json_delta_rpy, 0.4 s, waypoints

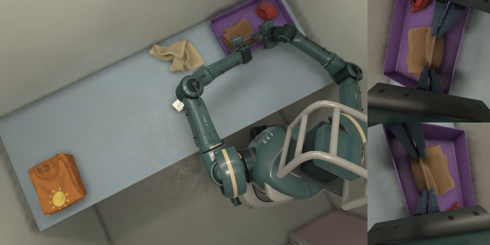R 600 -128 849, 43 32 -84, 85 18 50, 4. L 579 -35 849, 53 -19 -83, -85 -18 -50, 5. Base. Camera 129 351 2061, 13 -4 -99, -25 -97 0

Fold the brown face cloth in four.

{"right": {"position": {"x": 13.0, "y": 1.5, "z": 28.3}, "rotation": {"roll": 0.9, "pitch": -3.7, "yaw": -0.5}}, "left": {"position": {"x": 13.3, "y": 2.4, "z": 28.4}, "rotation": {"roll": 0.4, "pitch": -3.6, "yaw": 0.0}, "grip": 0.04}, "base": {"forward": 0.0, "left": 0.1, "turn_left": 0.0}}
